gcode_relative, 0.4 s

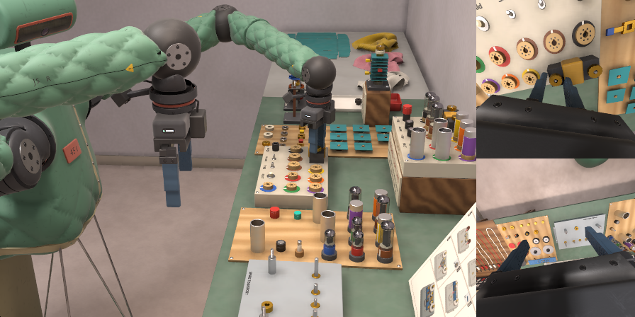R 508 -539 347, 0 0 -100, 0 100 0, 110. L 754 191 82, 0 1 -100, 50 87 0, 33. Base. Camera 676 -1408 793, -8 90 -42, 100 7 -3

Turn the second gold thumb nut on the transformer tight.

T2 G91 G1 X0.2 Y0.4 Z-0.1 A-0.1 B-0.2 C44.8 S32.9
